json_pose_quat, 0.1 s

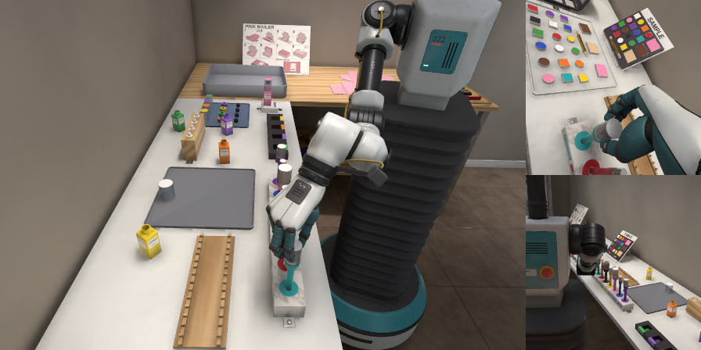R 665 -241 164, 1 1 -100, 90 -44 1, 24, tips 14 25 125, 25 63 126, 6 65 125, -10 43 56, -22 42 51. Base. Camera 1081 -175 620, -78 -25 -57, -33 94 3
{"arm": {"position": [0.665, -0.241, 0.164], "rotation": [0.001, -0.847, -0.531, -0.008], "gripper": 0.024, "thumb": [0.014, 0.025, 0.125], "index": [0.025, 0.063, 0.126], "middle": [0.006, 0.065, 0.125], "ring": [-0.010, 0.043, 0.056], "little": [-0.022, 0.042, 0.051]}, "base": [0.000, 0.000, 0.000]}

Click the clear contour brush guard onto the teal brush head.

{"arm": {"gripper": 0.009, "thumb": [0.018, 0.041, 0.121], "index": [0.022, 0.052, 0.122], "middle": [0.006, 0.061, 0.124], "ring": [-0.010, 0.042, 0.056], "little": [-0.021, 0.041, 0.051]}}
